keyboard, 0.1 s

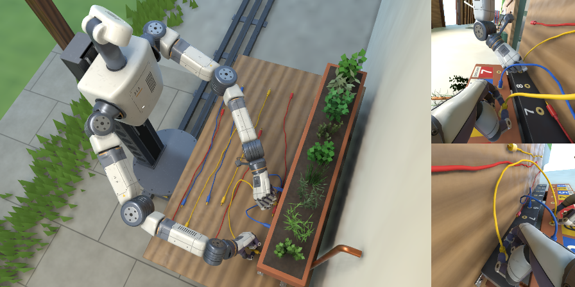R 15 1390 183, 62 68 -39, 35 21 91, 3, tips 18 33 107, 18 58 108, 6 46 62, -10 43 56, -22 42 50. L 87 1290 344, 62 66 -43, 40 21 90, 3, tips 19 -32 107, 19 -56 109, 6 -45 63, -10 -43 56, -22 -42 51. Base. Camera 1422, -9 90 42, 99 10 0

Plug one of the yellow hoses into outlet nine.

R> x3 thumb 0 2 -1 index 0 -1 -1 L> x3
